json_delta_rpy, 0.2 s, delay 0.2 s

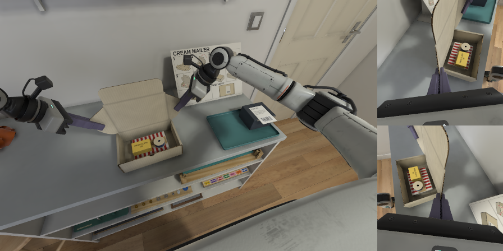R 592 -120 153, 24 52 -82, 91 -41 0, 2. L 577 186 153, 29 -50 -82, -87 -49 0, 2. Base. Head -18 48. Camera 145 -24 542, 64 -21 -74, -31 -95 0

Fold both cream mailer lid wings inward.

{"right": {"position": {"x": -4.9, "y": 4.3, "z": -0.1}, "rotation": {"roll": 0.2, "pitch": -0.3, "yaw": -8.2}, "grip": 0.00}, "left": {"position": {"x": -5.7, "y": -4.3, "z": -1.0}, "rotation": {"roll": -0.4, "pitch": -0.3, "yaw": 8.2}, "grip": 0.00}}
